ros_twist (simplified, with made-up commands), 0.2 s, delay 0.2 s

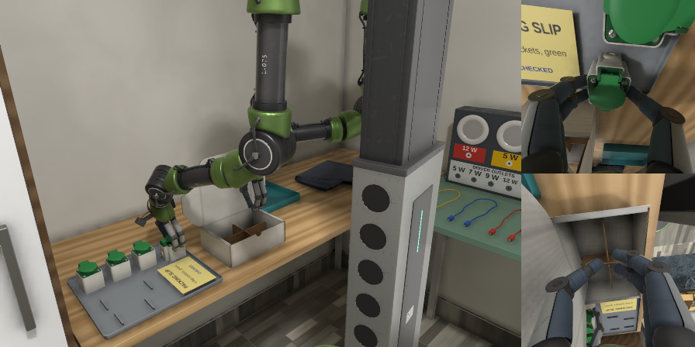R 328 24 131, -6 3 -100, -98 17 6, 14, tips 0 -16 145, 12 15 146, -12 15 146. L 466 247 55, -3 -17 -99, 99 -15 -1, 49, tips 0 33 145, 12 -33 146, -12 -33 146. Base. Camera -439 856 653, 62 -70 -35, -76 -65 -3

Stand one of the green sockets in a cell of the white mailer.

right_twist: {linear: {x: -0.032, y: -0.073, z: 0.121}, angular: {x: 0.18, y: 0.09, z: -0.59}}
right_gripper: {position: 0.059}
right_thumb: {thumb_x: 0.000, thumb_y: -0.083, thumb_z: 0.000}
right_index: {index_x: 0.000, index_y: 0.087, index_z: 0.000}
right_middle: {middle_x: 0.000, middle_y: 0.087, middle_z: 0.000}
left_twist: {linear: {x: -0.001, y: -0.003, z: 0.127}, angular: {x: 0.00, y: 0.00, z: 0.00}}
left_gripper: {position: 0.034}
left_thumb: {thumb_x: 0.000, thumb_y: 0.000, thumb_z: 0.000}
left_index: {index_x: 0.000, index_y: 0.000, index_z: 0.000}
left_middle: {middle_x: 0.000, middle_y: 0.000, middle_z: 0.000}
cmd_vel: {linear: {x: 0.000, y: 0.000}, angular: {z: 0.00}}
